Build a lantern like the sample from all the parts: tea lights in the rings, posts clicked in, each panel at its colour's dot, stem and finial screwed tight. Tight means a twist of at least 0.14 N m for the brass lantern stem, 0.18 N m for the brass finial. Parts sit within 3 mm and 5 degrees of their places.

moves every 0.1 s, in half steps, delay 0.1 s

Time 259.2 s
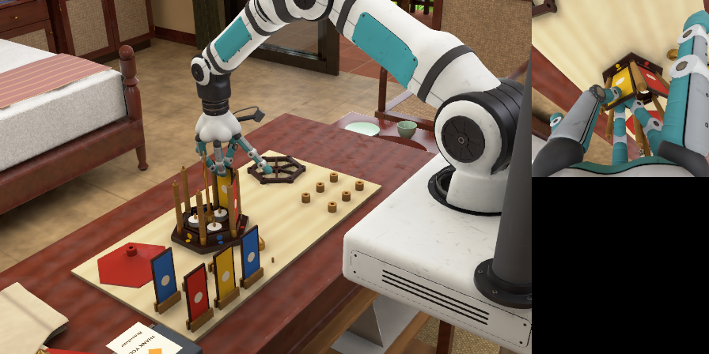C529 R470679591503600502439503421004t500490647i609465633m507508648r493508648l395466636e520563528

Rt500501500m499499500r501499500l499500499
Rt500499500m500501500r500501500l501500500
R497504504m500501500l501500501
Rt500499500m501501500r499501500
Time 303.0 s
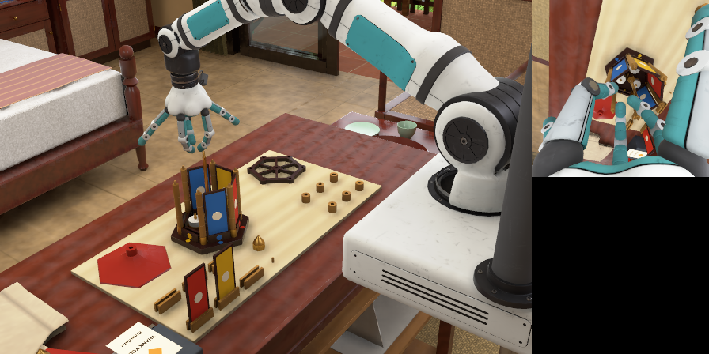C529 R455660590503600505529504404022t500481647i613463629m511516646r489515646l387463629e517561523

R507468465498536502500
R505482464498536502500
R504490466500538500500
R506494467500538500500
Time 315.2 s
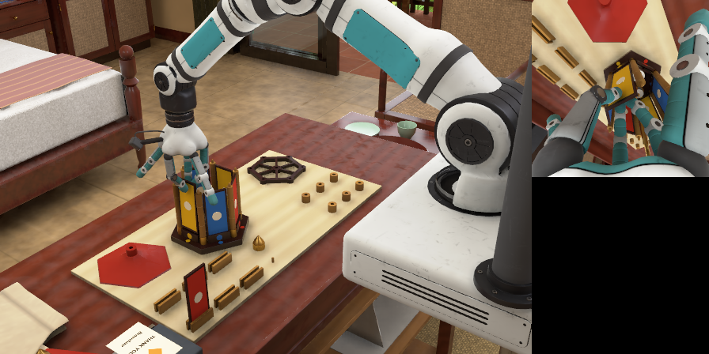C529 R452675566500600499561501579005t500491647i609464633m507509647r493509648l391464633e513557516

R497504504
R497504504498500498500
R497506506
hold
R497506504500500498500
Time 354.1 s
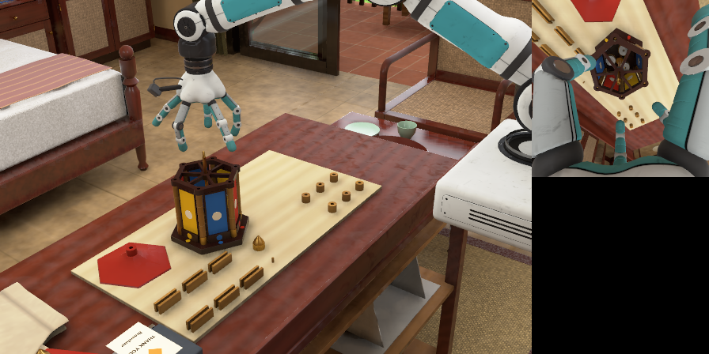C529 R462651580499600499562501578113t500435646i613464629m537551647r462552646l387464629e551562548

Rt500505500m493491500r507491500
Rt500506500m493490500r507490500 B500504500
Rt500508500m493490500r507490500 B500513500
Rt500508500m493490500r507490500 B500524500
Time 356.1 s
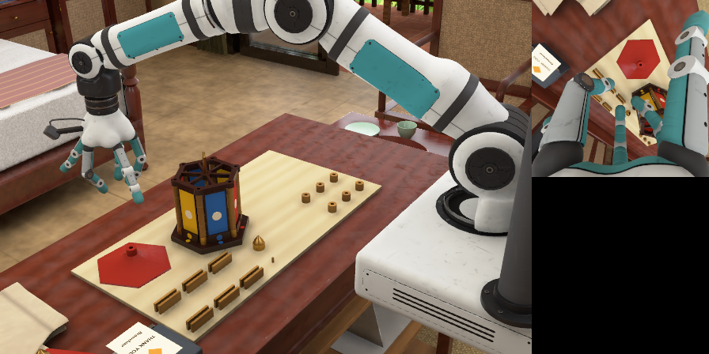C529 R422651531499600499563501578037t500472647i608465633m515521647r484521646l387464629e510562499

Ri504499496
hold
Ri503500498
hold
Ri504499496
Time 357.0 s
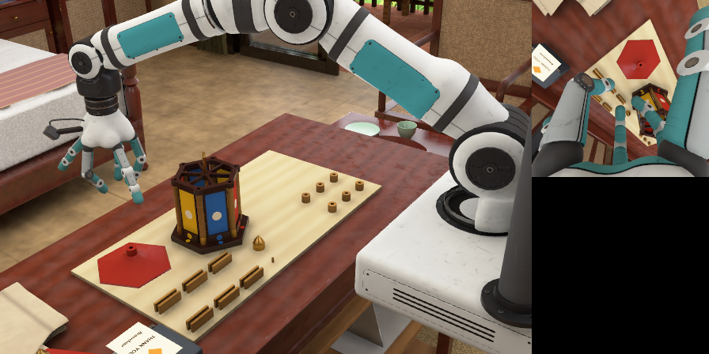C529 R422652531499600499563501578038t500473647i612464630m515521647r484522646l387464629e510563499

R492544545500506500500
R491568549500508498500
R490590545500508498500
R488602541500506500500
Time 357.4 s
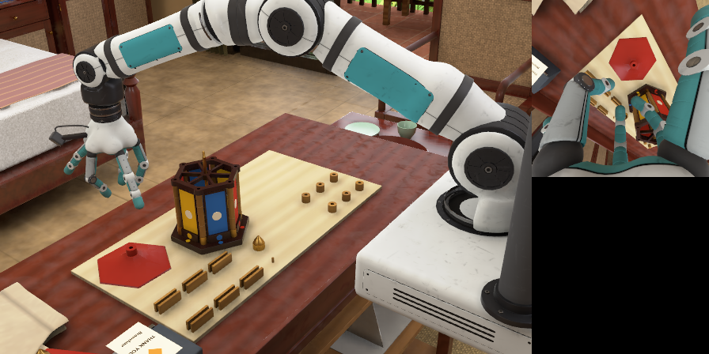C529 R421663540500600499567500575038t500473647i612464629m515521647r484522646l387464629e506574505

R491606537502504502500
R492602531502504500500
R491592527500504500500
R490580523
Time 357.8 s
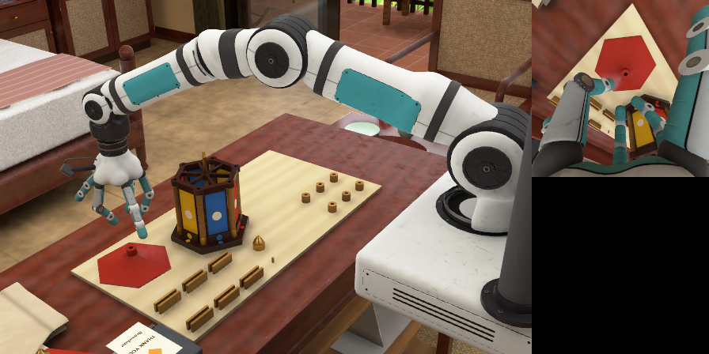C529 R420685547501600500569500572038t500473647i612464629m515521647r484522646l387464629e502589509

R490558519
R494536513
R495518507
R495508505500502500500
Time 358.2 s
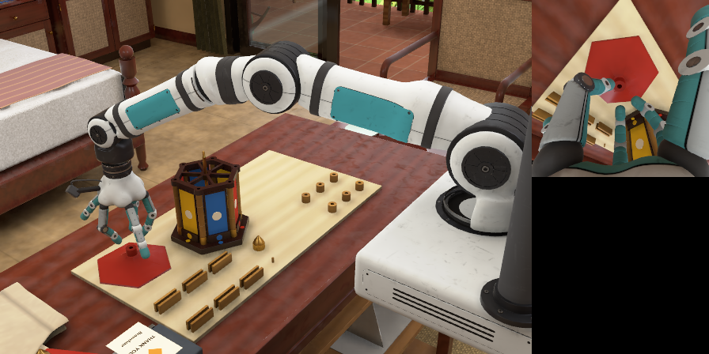C529 R420695550500600500570500572038t500473647i612464629m515521647r484522646l387464629e501595511

hold
hold
R493504503
hold
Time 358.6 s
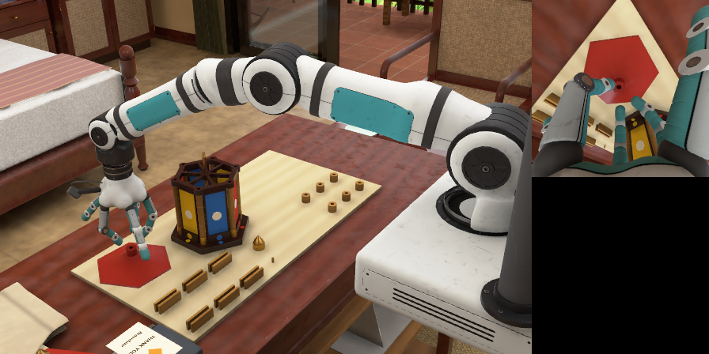C529 R420695550500600500570500571038t500473647i612464629m515521647r484522646l387464629e501596511

hold
hold
R495512503
R496522501
R494534501
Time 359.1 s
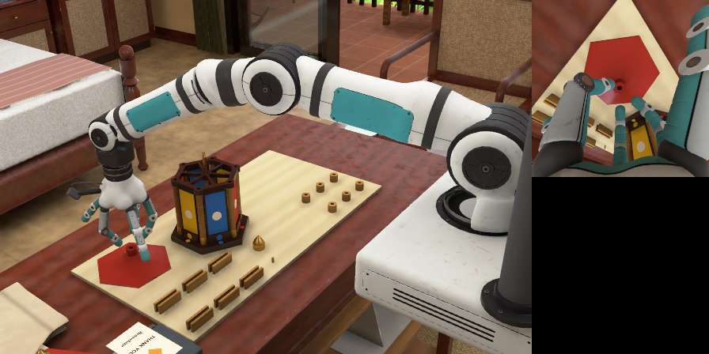C529 R420697549500600500570500571038t500473647i612464629m515521647r484522646l387464629e501596511

R493540503
R493536503
R493524505
R493514505
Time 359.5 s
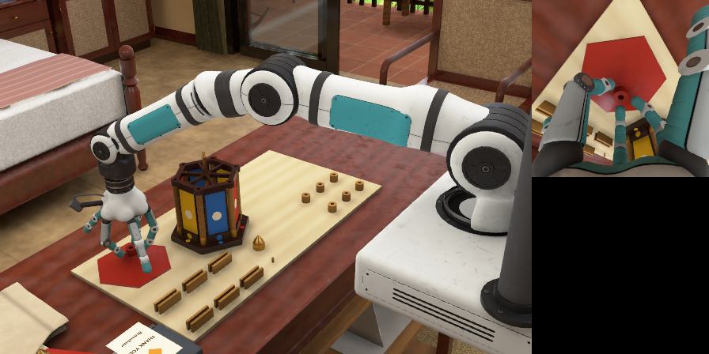C529 R420703549500600500570500571038t500473647i612464629m515521647r484522646l387464629e500601511

hold
hold
Rt500502500m499498500r501499500
Rt500505500m497495500r503496500
Rt500505500
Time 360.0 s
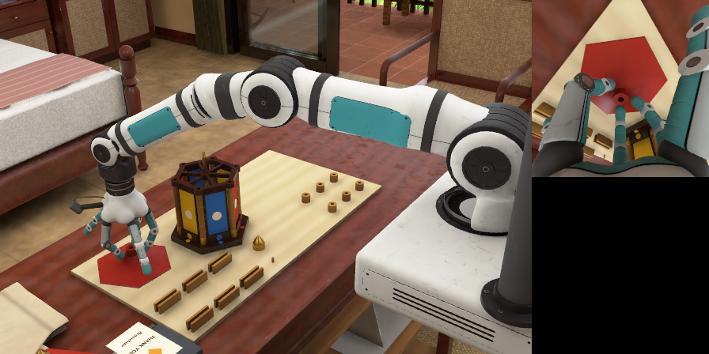C529 R420704549500600500570500571036t500474647i612464629m515521647r484521646l387464629e500601511

Rt500505500m496495500r503496500
Rt500505500m496495499r503496500
Rt500505500m496495499r503496500
Rt500505500m498497500r503496500
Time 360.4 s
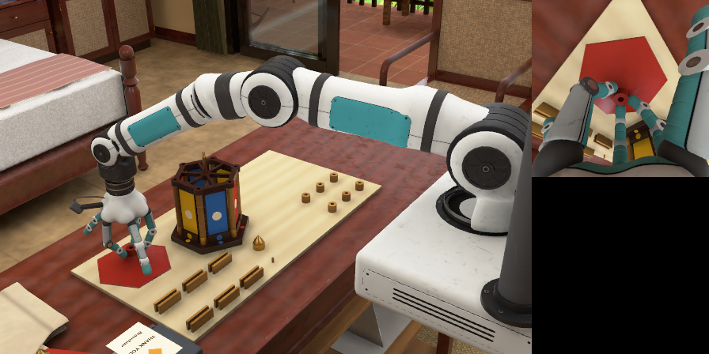C529 R420704549500600500570500571023t500480647i612464629m511515647r488517647l387464629e500601511

Rt500501500m500500499r503496500
Rt500502499m499498499r501499499
Rt500511494i498500502m494491494r505493495l502501502
Rt500520488i495501504m489485490r510487490l506502505
Ri494502505
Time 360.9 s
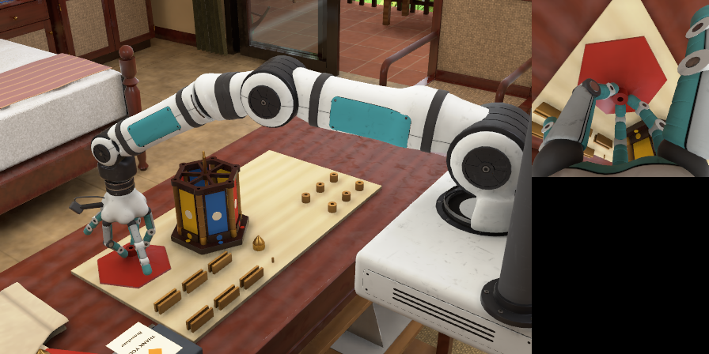C529 R420704549500600500570500571018t500483646i611464631m510514646r490514646l389464631e500601511

Ri494502505r509487491l506502505
Ri494502505m490485490r509486491l506502505
Ri494502505l506502505
Rt500519488i494502504l506502504
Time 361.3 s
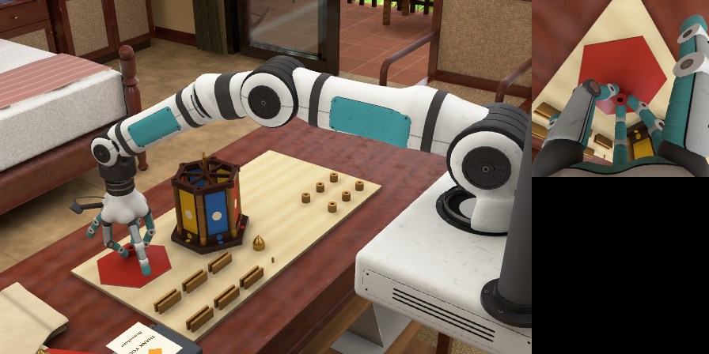C529 R420704549500600500570500571017t500483646i605466636m509514646r490514646l396466636e500601511

Ri494502504m490485490r509485490l506502504
R495500505t500520488i494502504m490484490r510485490l507502504
R495488505t500520487i493502504m490484489r510484489l507502504
R493472505t500521487i493502504l507502504
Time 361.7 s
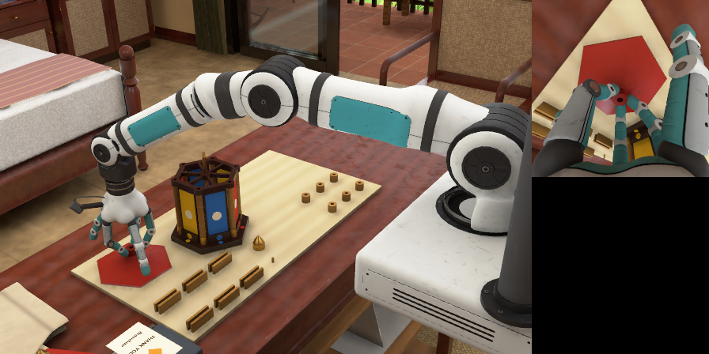C529 R420703549500600500570500571017t500483646i598468641m509513646r490514646l403469641e500601511

R493448505m489483489l506502503
R495424505t500522486i495502502m489483488r511483488l505501502
R501408506t500524484m488482486r512481486
R504400509500502500500
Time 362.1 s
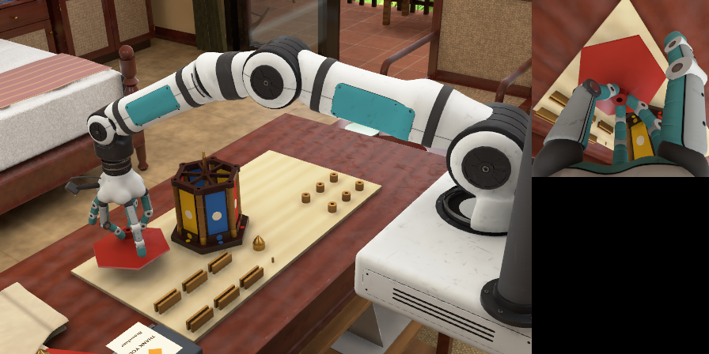C529 R420687549500600500570500571016t500483646i590471645m509513646r490514646l411471645e502589510

R510398514500504500500m488482487
R515398519500506498500
R524402525498508498500
R533408531498512500500
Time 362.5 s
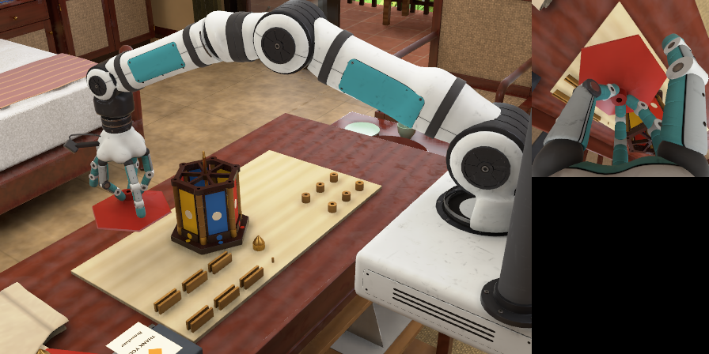C529 R423667551500600501573500569016t500483646i589471645m508512646r490514646l411471645e506578509

R544414539498516500500
R555424545500518498500
R565440555500520498500
R573456558498522500500
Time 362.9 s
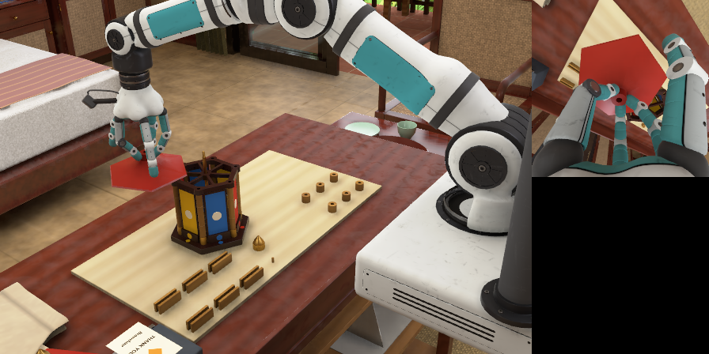C529 R437647561500600500582500558016t500483646i589471645m508512646r490514646l411471645e517561511

R578478563498524500500
R580496564500526498500m489483488
R573512558500522498500
R560520550500518500500
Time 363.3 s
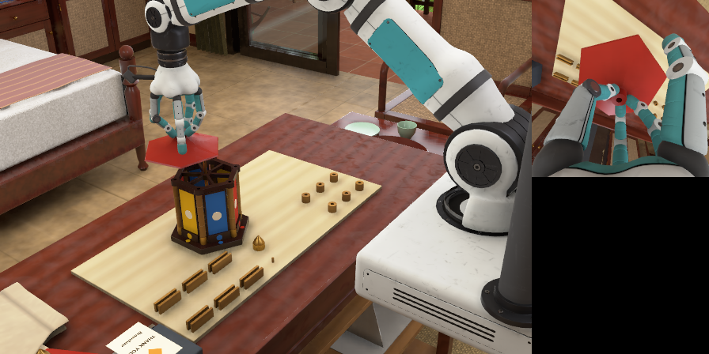C529 R455645574499600500591501542016t500484646i589471645m508512646r490514646l411471645e527554515

R542522536500514500500
R524518525500508498500
R508510512500504498500
R501506506
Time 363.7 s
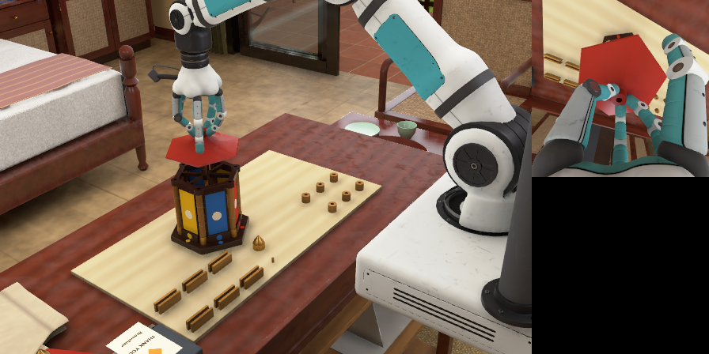C529 R462648579500600500594500535016t500484646i589471645m508512646r490514646l411471645e529554517

R497502504
hold
Rr511480486
hold
hold
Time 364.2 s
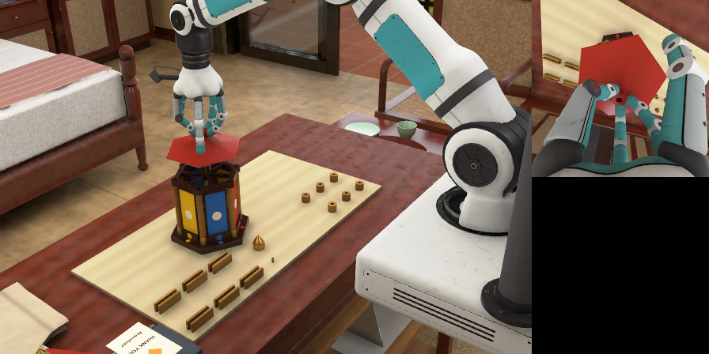C529 R462648579500600500594500535016t500483646i589471645m508512646r490514646l411471645e529554517

hold
R497502504498502500500
R497502504498504500500
R497504506500504500500
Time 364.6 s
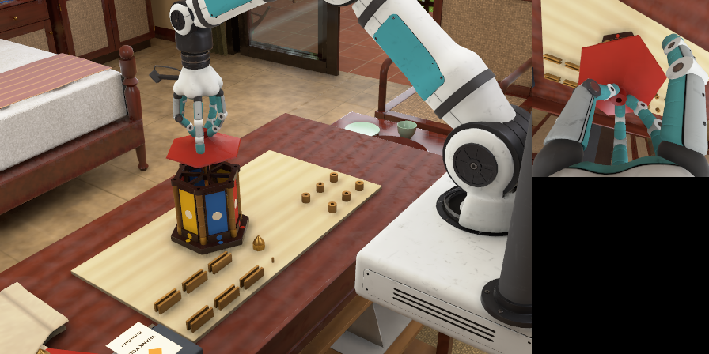C529 R462648579500600499594500534016t500483646i589471645m508512646r489514646l411471645e529554517

R495504505500504502500
R495502503500504502500
R497502504500504500500
hold
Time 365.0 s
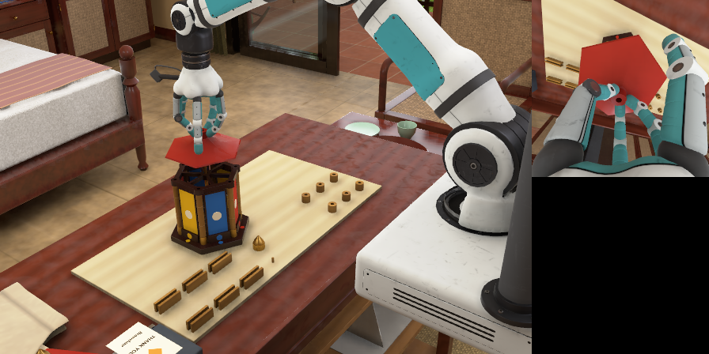C529 R461648579499600499595501531016t500483646i589471645m508512646r489514646l411471645e529554518

R497504504500504500500
hold
R497504506498504500500
R497504506498504502500m490484489
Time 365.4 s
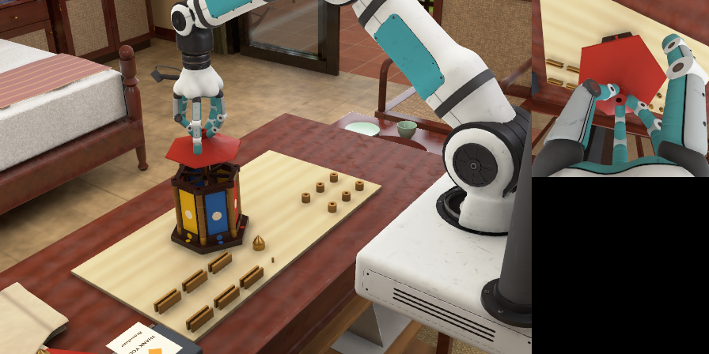C529 R461648579499600499596501528016t500483646i589471645m508512646r489513646l411471645e529554518

R497508506500504502500
R497512504
R495518503
R495522503
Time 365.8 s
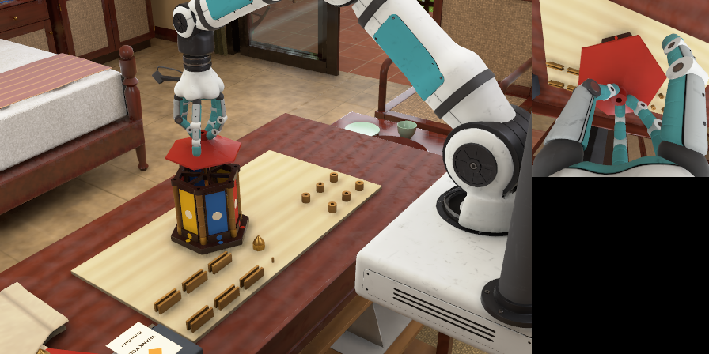C529 R461651579498600499596502526016t500483646i589471645m508512646r489514646l411471645e529555518

R497522504
R497520504
R497512504
hold
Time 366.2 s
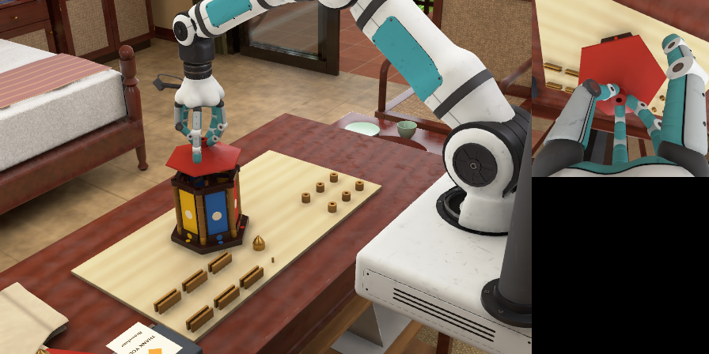C529 R461654579498600499596502526016t500483646i589471645m508512646r489514646l411471645e528556519

hold
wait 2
R497518504
R497532504
R497536504
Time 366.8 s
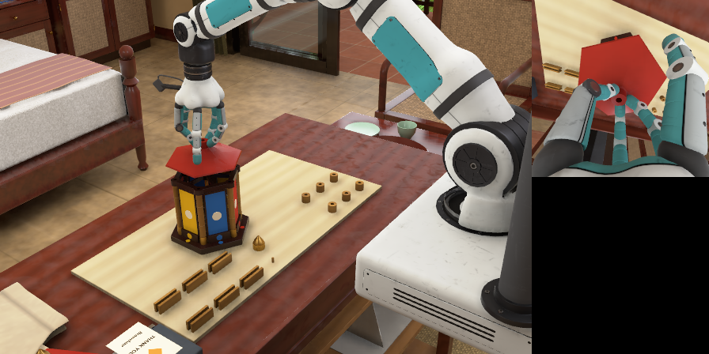C529 R461657579498600499596502526016t500483646i589471645m508512646r489514646l411471645e528557519

R497530504
R497524504
R497518504
R497512504
